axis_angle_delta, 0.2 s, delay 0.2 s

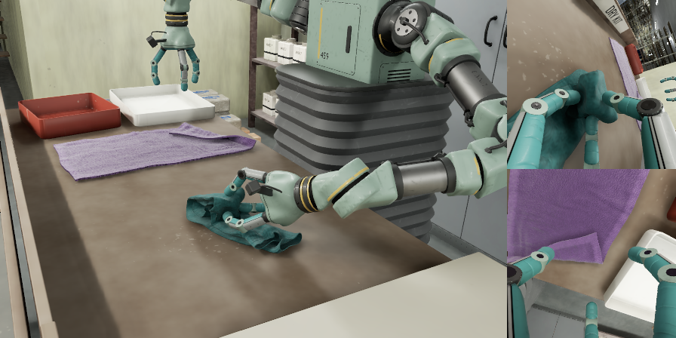R 410 -294 155, 0 0 -100, -9 -100 -1, 107, tips 0 -62 147, 53 31 147, -53 31 147. L 495 271 45, 45 -81 -39, 19 -34 92, 35, tips 0 25 147, 22 -13 146, -22 -13 147. Base. Camera 838 1010 440, -42 -83 -37, -89 45 2

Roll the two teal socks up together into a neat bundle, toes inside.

right position: 0.0 0.0 0.0; gripper: 10.7; index: 0.0 0.0 0.0; middle: 0.0 0.0 0.0
left position: -0.7 1.2 0.3; rotation: 0.85 0.52 0.08 5.5; gripper: 6.1; thumb: 0.0 1.4 0.0; index: 1.1 -0.7 0.0; middle: -1.1 -0.6 0.0
base: 0.0 0.0 0.0
